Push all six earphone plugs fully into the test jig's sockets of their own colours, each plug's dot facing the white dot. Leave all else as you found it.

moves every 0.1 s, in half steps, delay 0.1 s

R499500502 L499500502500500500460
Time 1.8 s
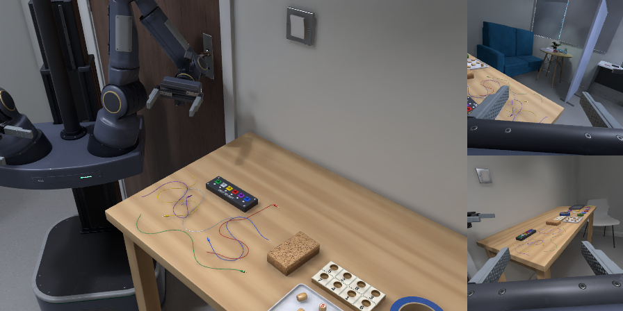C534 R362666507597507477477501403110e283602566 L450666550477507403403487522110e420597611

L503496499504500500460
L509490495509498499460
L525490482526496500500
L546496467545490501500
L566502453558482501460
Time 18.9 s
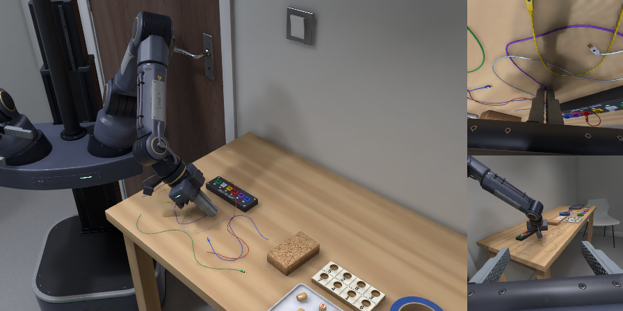C534 R362666507597507477477501403110e283602567 L481711494561579491516500599003e444614559

hold
hold
L499498502
hold
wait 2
L499488502500500500506
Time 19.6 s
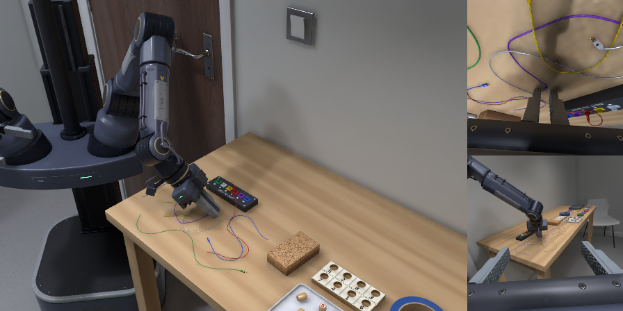C534 R362666507597507477477501403110e283602566 L482711494561579491515500599013e446614559

L497474503499500502500
L489444506492496510500
L480422512486490520500
L471418519473476535500
L462436524462464547500
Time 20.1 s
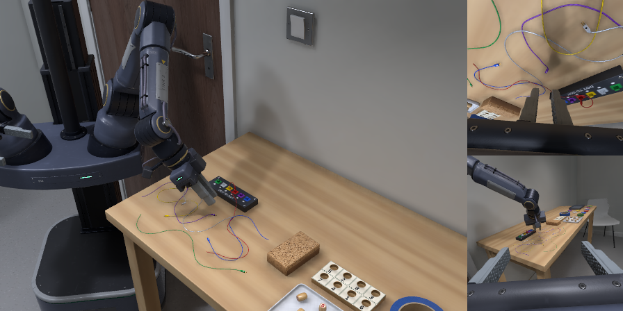C534 R362666507597507478477501403110e283602566 L479699495553584487510508599019e445610567

L459456522455456553500
L459470522454452555500
L464486520456454556500
L467494519455456558500
L472502517460462557500
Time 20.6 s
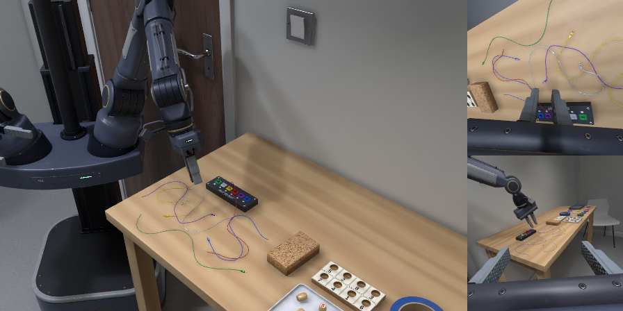C534 R362666507597507478477501403110e283602566 L469690500520592466461539583019e443603588

L476506516465468555500
L480508513468474552500
L483510510472480549500
L484512509474484548500
L484516509474488550500
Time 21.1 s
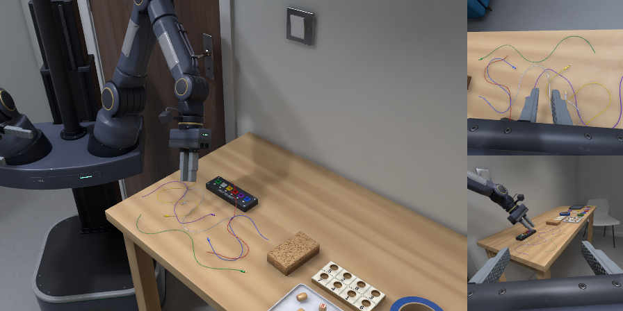C534 R362666507597507477477501403110e283602566 L464693503490581442425532558019e441602596

L481522510471490555500
L483530510470492559500
L486546509471494555500
L486558507478496545500
L492548503488498525500
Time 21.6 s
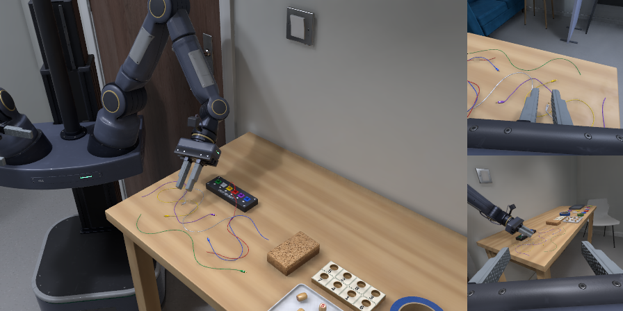C534 R362666507597507477477501403110e283602566 L460702506463553424412505547019e452607591

L495528502
hold
hold
hold
L498510499500498500494
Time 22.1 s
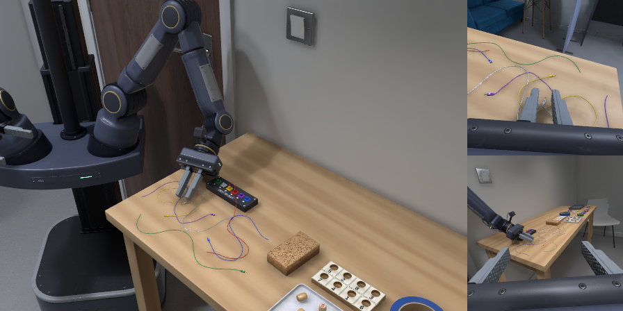C534 R362666507597507477477501403110e283602566 L459707506459547422411500546019e460613587

L496520499
L496520499
L496512500
L497504501
hold
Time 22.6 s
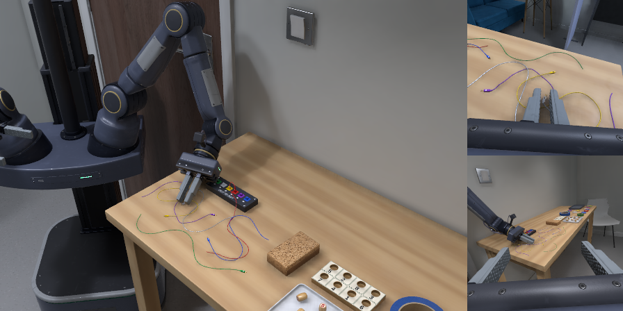C534 R362666507597507477477501403110e283602566 L459710505460547421411500545012e462615585

L499504502
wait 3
L499500502
L499498502
hold
hold
L497498501498500499487
hold
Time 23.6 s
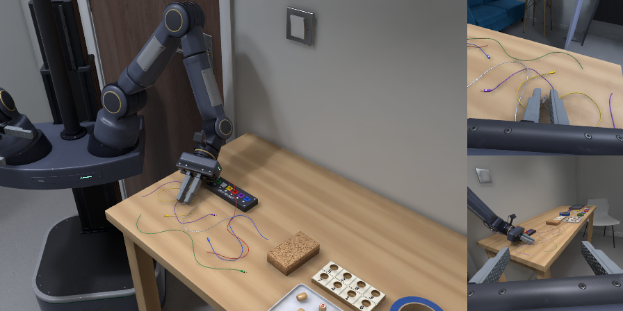C534 R362666507597507477477501403110e283602566 L459710505460547421411500545013e462615585

L499498502500500500500
hold
hold
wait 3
L499488502
L501476503503502499500
